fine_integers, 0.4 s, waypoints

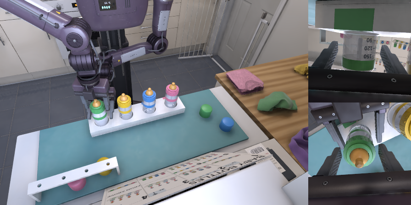R 398 -163 139, 0 0 -100, 40 92 0, 66. L 397 -163 76, 88 -27 -39, 29 96 0, 76. Base. Camera 905 -138 670, -63 26 -73, 35 94 3
39752,-16284,13920,6356,30757,22,6644,39736,-16264,7608,2955,19550,-1937,7643,0,0,0

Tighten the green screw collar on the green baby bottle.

39748,-16343,13854,6362,30763,28,1522,39720,-16280,7541,2961,19560,-1930,1550,0,-3,3
